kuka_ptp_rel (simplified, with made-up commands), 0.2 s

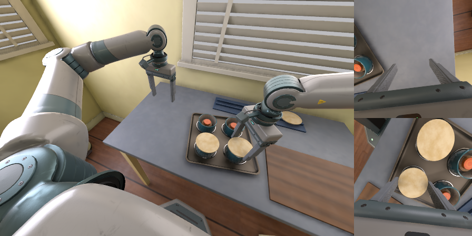R joints 113 27 -111 125 -78 71 -31, 460 -85 71, 0 0 -100, 83 56 0, 91. L joints 94 57 -80 112 97 -101 56, 544 329 127, 0 0 -100, 0 100 0, 103. Torso joints 638. Base. Camera 127 37 503, 61 31 -73, 45 -89 0

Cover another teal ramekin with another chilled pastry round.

R: PTP_REL {A1 -0.04, A2 0.01, A3 -0.06, A4 0.16, A5 -0.29, A6 -0.13, A7 0.46}
R: GRIP(90.2)
